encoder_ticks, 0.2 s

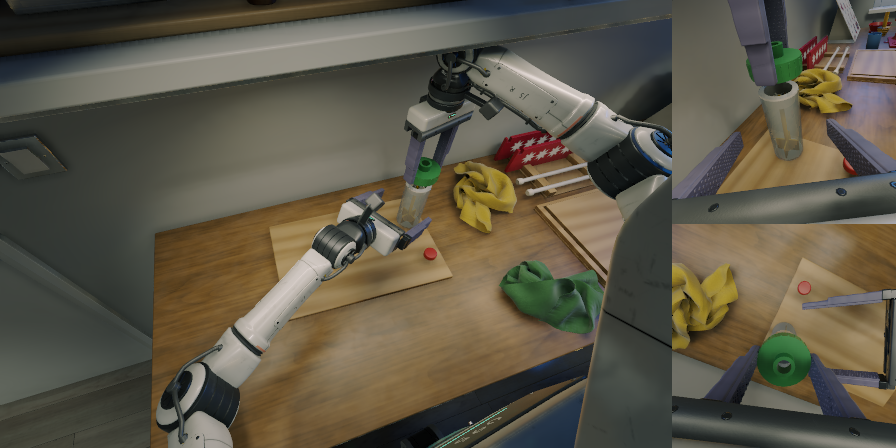R joints 96 35 -79 67 -91 105 -156, 568 -266 1055, 0 0 -100, -15 99 0, 70. L joints 57 8 -69 82 -124 33 -2, 547 -215 971, 37 -84 -41, -92 -40 0, 121. Torso joints 379. Base. Camera 182 122 1539, 54 -25 -80, -41 -91 1
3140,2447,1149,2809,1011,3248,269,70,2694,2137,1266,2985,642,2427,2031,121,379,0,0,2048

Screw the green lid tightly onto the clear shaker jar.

3140,2447,1150,2809,1012,3248,269,60,2704,2062,1249,2869,669,2385,1979,88,379,0,0,2048
